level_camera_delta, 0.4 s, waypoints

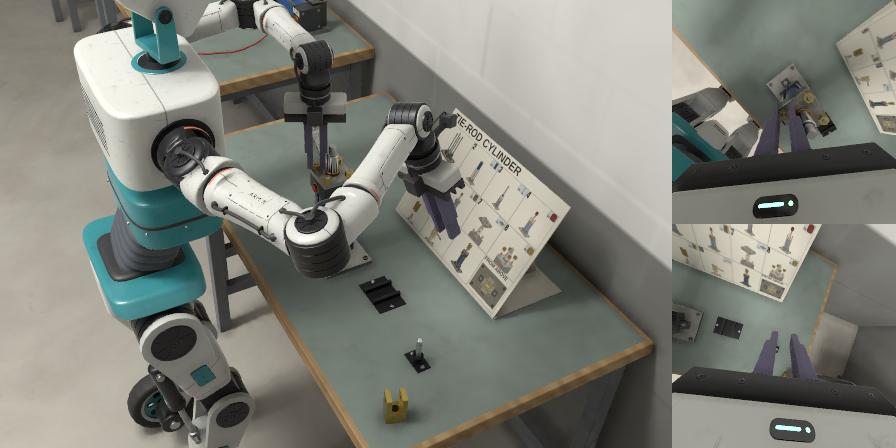R 217 968 1122, 34 94 3, 59 -19 -78, 23. L -36 1030 1415, 1 100 0, 100 -1 -2, 16. Base. Camera 1278, 0 65 76, 100 -1 0

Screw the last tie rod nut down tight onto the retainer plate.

R500500500 L500500500500556500484 B500500500
